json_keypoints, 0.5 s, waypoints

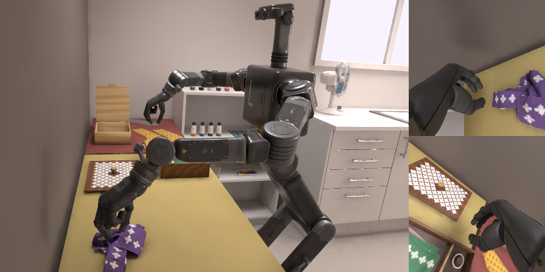R 438 -297 204, 0 0 -100, 100 0 0, 18, tips 15 30 124, 23 63 125, 7 63 125, -10 40 66, -22 39 60. L 619 475 128, 0 0 -100, -97 -26 0, 18, tips 15 -30 125, 24 -63 125, 6 -64 126, -10 -40 66, -21 -39 60. Base. Camera 620 1213 587, -26 -92 -28, -97 25 7
{"right": {"points": [438.4, -297.3, 323.8, 419.1, -297.4, 203.8, 457.5, -297.3, 203.8], "thumb": [14.9, 30.0, 124.2], "index": [23.4, 63.4, 125.1], "middle": [6.6, 63.4, 125.2], "ring": [-9.8, 40.3, 65.7], "little": [-21.6, 38.8, 59.5]}, "left": {"points": [618.4, 475.0, 247.6, 599.9, 469.7, 127.6, 637.1, 479.8, 127.6], "thumb": [15.1, -30.0, 124.6], "index": [23.9, -63.4, 125.1], "middle": [6.1, -63.6, 125.7], "ring": [-10.1, -40.3, 66.4], "little": [-21.1, -38.8, 59.9]}, "base": [0.0, 0.0, 0.000]}

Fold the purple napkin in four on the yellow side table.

{"right": {"points": [438.4, -297.2, 323.9, 406.8, -297.7, 204.0, 469.6, -297.4, 203.8], "thumb": [14.8, 16.4, 124.2], "index": [23.4, 77.1, 125.1], "middle": [6.6, 78.1, 125.2], "ring": [-9.9, 40.3, 65.4], "little": [-21.1, 39.7, 58.9]}, "left": {"points": [617.5, 475.0, 209.5, 587.9, 466.8, 89.5, 647.2, 482.9, 89.5], "thumb": [15.1, -16.7, 124.6], "index": [23.9, -77.0, 125.4], "middle": [6.1, -77.0, 125.7], "ring": [-10.2, -40.8, 66.1], "little": [-21.7, -39.0, 59.3]}, "base": [-0.6, -0.3, 0.000]}
